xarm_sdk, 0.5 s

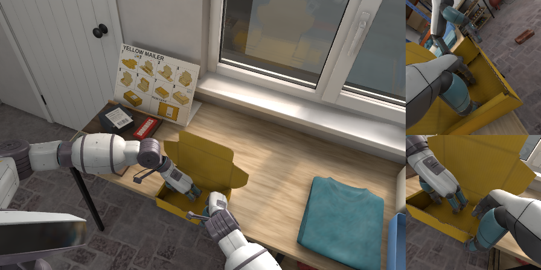R 633 -116 821, 1 31 -95, 99 9 4, 71, tips 21 12 153, 30 103 155, 7 104 154. L 690 9 785, 22 -3 -98, 3 100 -2, 57, tips 21 -19 154, 29 -97 155, 6 -97 154. Base. Camera 101 -324 1895, 61 27 -75, 43 -90 3
right.set_servo_cartesian([632.6, -116.3, 820.6, 177.3, -18.2, 96.2])
right.set_gripper_position(510)
right.move_thumb(21.1, 11.9, 153.5)
right.move_index(30.1, 103.5, 154.8)
right.move_middle(6.5, 104.0, 154.3)
left.set_servo_cartesian([689.9, 9.3, 784.7, -178.7, 12.7, 178.7])
left.set_gripper_position(408)
left.move_thumb(21.0, -19.3, 153.5)
left.move_index(29.4, -96.9, 154.8)
left.move_middle(5.6, -96.6, 154.4)
base.move(0.0, 0.0, 0.0)

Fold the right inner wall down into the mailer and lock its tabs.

right.set_servo_cartesian([635.5, -120.6, 811.8, 185.8, -4.0, 96.1])
right.set_gripper_position(509)
right.move_thumb(21.2, 12.5, 153.5)
right.move_middle(5.1, 102.6, 154.8)
left.set_servo_cartesian([690.7, 10.9, 772.9, -179.3, 12.6, 178.5])
left.set_gripper_position(414)
left.move_thumb(22.2, -19.3, 153.8)
left.move_index(30.3, -97.9, 155.7)
left.move_middle(5.6, -96.7, 154.4)
base.move(0.1, 0.0, 0.0)
